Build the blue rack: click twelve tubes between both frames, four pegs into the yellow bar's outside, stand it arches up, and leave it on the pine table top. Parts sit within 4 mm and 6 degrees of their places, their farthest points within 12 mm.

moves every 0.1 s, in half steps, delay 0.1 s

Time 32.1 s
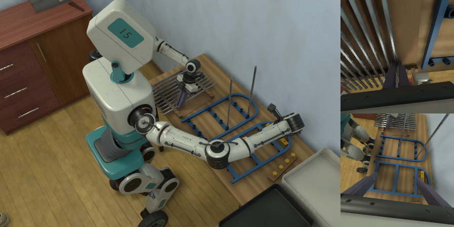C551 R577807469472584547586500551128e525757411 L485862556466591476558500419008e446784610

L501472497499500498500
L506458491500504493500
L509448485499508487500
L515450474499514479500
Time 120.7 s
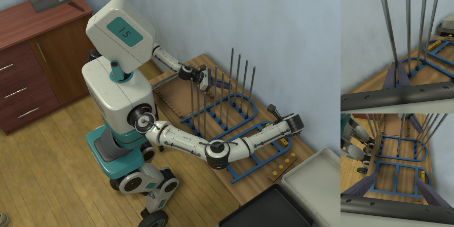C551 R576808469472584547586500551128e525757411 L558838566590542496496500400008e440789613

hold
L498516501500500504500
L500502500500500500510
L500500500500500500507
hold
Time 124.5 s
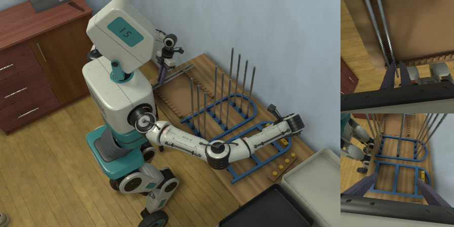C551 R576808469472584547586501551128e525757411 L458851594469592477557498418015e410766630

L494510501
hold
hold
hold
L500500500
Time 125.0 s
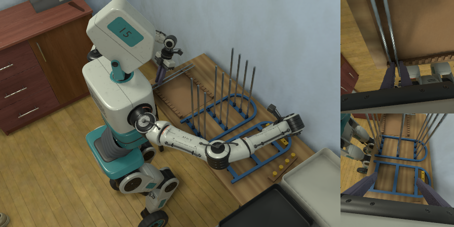C551 R576808469472584547586501551128e525757411 L456853595466591476558500419015e411767630

hold
L500510500
L500520500
L500530500
L499536498
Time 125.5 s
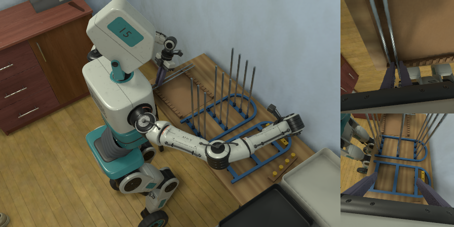C551 R576808469472584547586501551128e525757411 L456856595466591476558500419015e411768629

L500530500
L500518500
L500508500
hold
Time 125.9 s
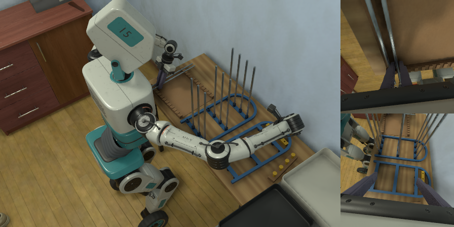C551 R576808469472584547586501551128e525757411 L456861595466591476558500419015e412771629

hold
L500500500500498500485
hold
hold
hold
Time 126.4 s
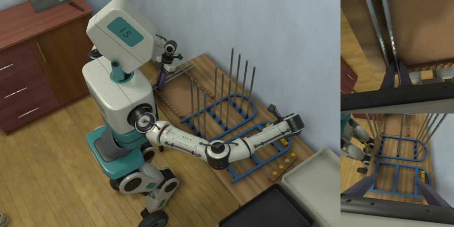C551 R576808469472584547586501551128e525757411 L456862595466591475559500419008e412771629

hold
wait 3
L500488500
L503474498500502500500
L512458493500504493500e497474502
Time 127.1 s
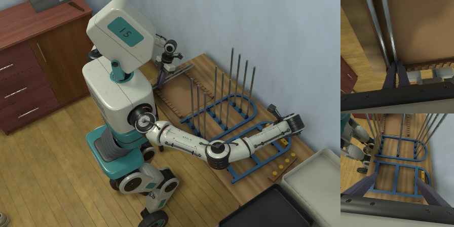C551 R576808469472584547586501551128e525757411 L456860595466591475559500419008e412771629

L521448489500508486500
L532450483501512478500
L542456476502516473500
L550460474503516470500
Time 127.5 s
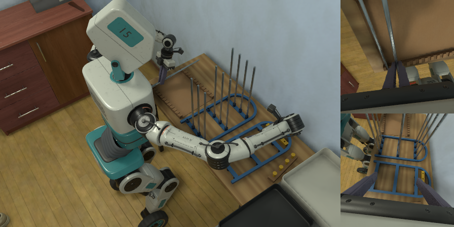C551 R576808469472584547586501551128e525757411 L462849592477595478552493415008e410765630

L550462471502516468500
L552466470500518467500
L552470470500518467500
L552474470502516468500
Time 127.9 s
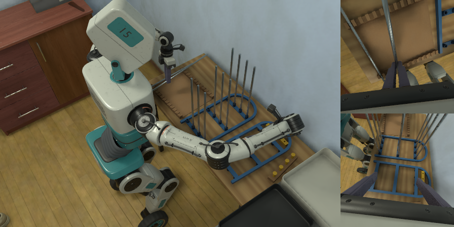C551 R576808469472584547586501551128e525757411 L473841585498598481537484409008e408762630

L551476468502516468500
L551478468500518467500e496492500
L551480468502518466500
L552480470502516466500
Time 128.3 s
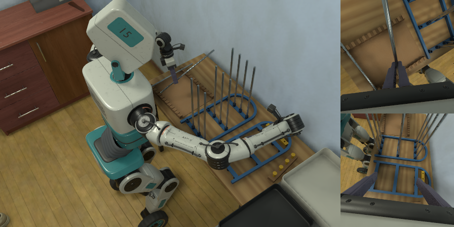C551 R576808469472584547586501551128e525757411 L485836579520596482520478405008e408761630

L553482467500516467500
L553482467502516468500
L550480467503516467500
L550480467502516466500
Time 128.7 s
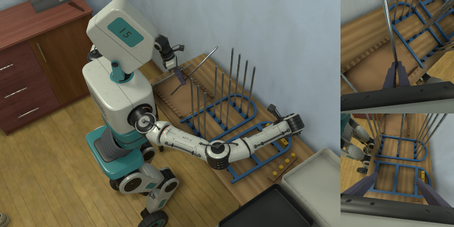C551 R576808469472584547586501551128e525758411 L496832571541589480502477403008e409762630

L552482466502516466500
L552482466503516467500
L550482467502516468500
Re499500498 L549484465500518467500e512520497
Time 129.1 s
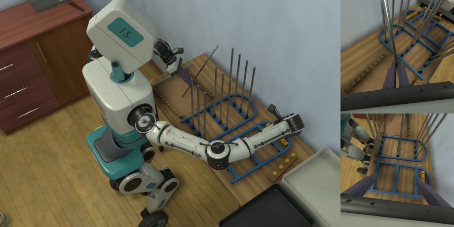C551 R576808469472584547586501551128e525757411 L508828563559577475484481403008e411766629

L551484464502518466500
L549488462502516466500
L548492463503516467500
L549498465503516467500
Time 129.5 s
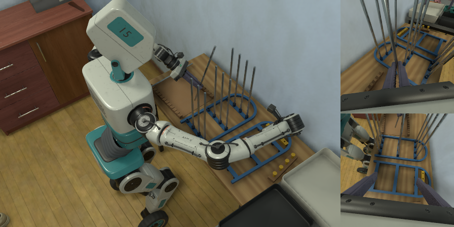C551 R576808469472584547586501551128e525757411 L519825555573560467467489406008e415772628

L544504465502516468500
L534514472500512474500
L525520480502508480500
L513520487
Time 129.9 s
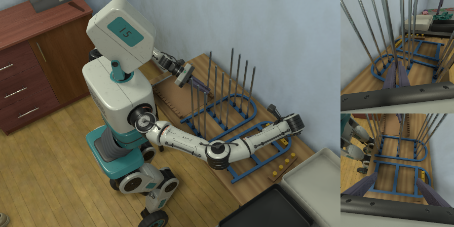C551 R576808469472584547586501551128e525757411 L527827548580545460456498410008e418784625

L505514497501502497500
L500508500
hold
hold
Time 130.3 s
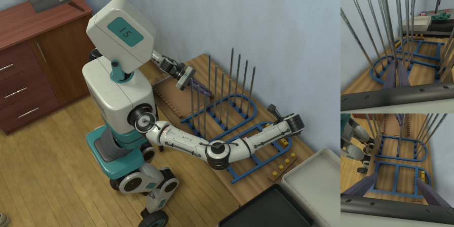C551 R576808469472584547586501551128e525757411 L529830547581542459454500411008e419789624

hold
L501506502
L501516502
L500524500
L500528500
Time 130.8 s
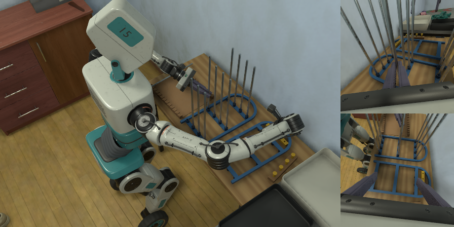C551 R576808469472584547586501551128e525757411 L529832547580543459454500411008e419789624

L501532502
L498536504500498504500
L497528502
L495526503501498506500
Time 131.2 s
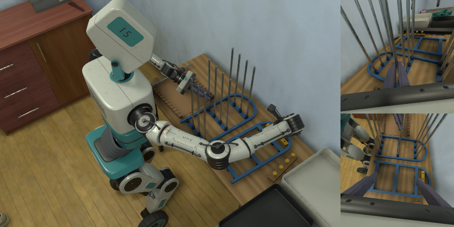C551 R576808469472584547586501551128e525757411 L529838547581543459455500411008e418794622

L496528505
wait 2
L498514501502500503500
L500502500500500500510
L500500500500500500507
